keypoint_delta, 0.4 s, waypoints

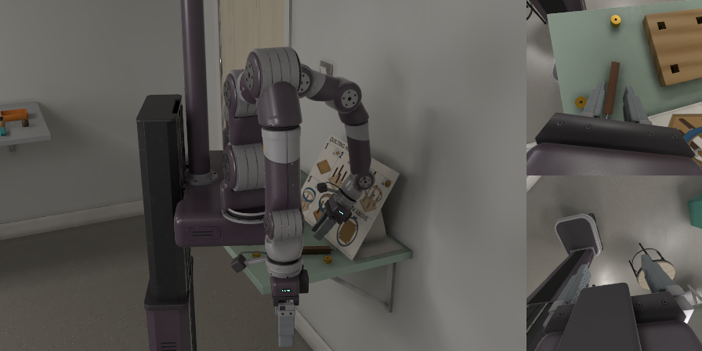R 35 743 1068, 0 100 0, 5 0 -100, 94. L 162 899 1780, -58 81 -2, -3 0 100, 35. Base. Camera 972, 0 37 93, 100 1 0

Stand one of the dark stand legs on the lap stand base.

L499550499501502498502502498 B500500500
